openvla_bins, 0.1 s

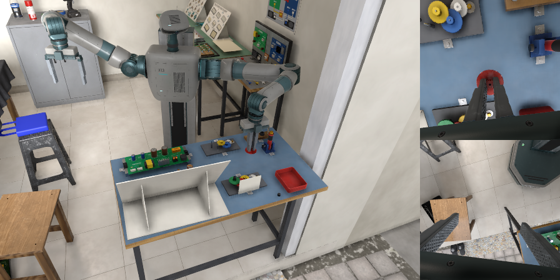R -671 -283 1453, -3 80 60, 100 5 -2, 128. L 203 39 1493, -3 80 60, 94 -19 29, 13. Base. Camera 1013, 3 -80 -60

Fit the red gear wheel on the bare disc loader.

128 128 128 128 128 128 255 112 121 135 128 128 128 0 128 128 128
